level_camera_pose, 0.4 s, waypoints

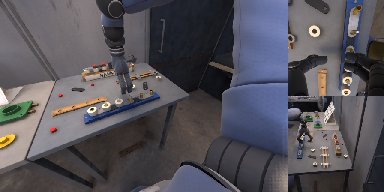R -110 304 427, 1 100 -2, 45 -2 -90, 44, tips 0 -34 158, 15 33 160, -15 32 160. Base. Camera 384, 0 64 77, 100 0 0
R472576357501600498545498410044t500500500i500500500m500500500 B500500500

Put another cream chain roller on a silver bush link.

R480587383499600500545500410045
